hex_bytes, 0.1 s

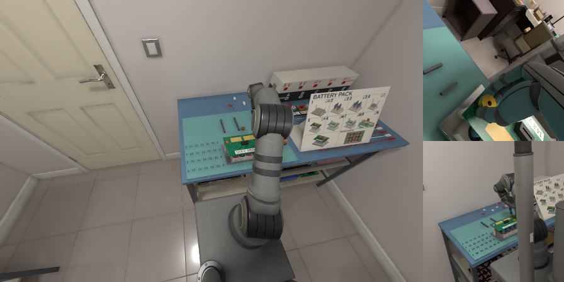R 244 546 453, 0 100 1, 34 1 -94, 16, tips 14 25 105, 18 53 106, 4 54 105. Base. Camera 651, 0 80 61, 100 0 0

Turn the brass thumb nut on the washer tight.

7F87F68017FD80083EFCC800800800800800800800800800800800800
